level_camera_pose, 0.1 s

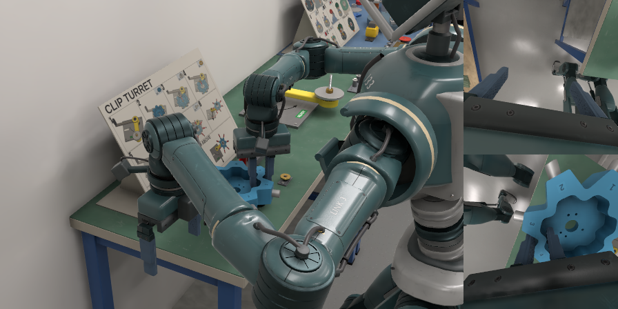R 67 672 1057, 1 100 0, -98 1 -19, 22. L -91 618 767, -1 100 1, 53 0 85, 110. Base. Camera 798, 0 50 87, 100 -1 0
R517668514501600500402501481022 L477654442499600501553500585110 B500500500

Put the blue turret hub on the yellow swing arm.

R517668514501600500402501481000 B503473500
